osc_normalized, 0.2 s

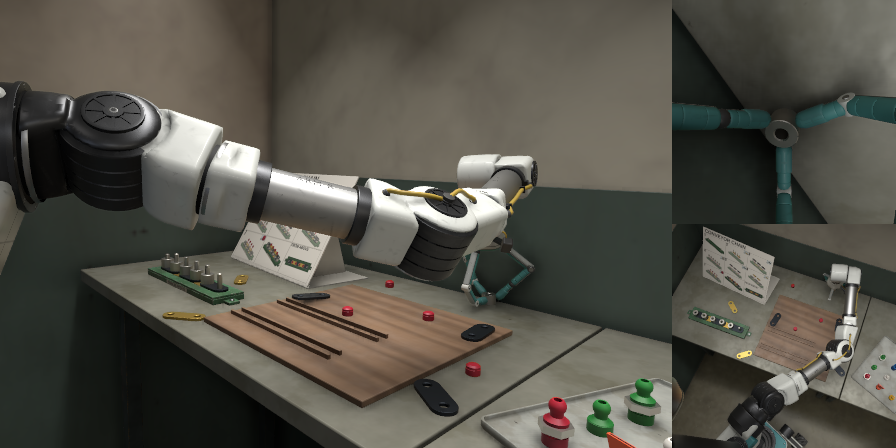R 238 -907 -11, 9 -24 -97, 63 76 -13, 26, tips 0 -19 167, 16 9 167, -18 10 167. Base. Camera -530 -242 285, 92 -37 -13, -37 -93 2

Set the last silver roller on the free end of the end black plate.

[0.000, 0.000, 0.000, 0.000, 0.000, 0.000, 0.88, 0.000, 0.000, 0.000, 0.000, 0.000, 0.000, 0.000, 0.000, 0.000, 0.000, 0.000, 0.000]
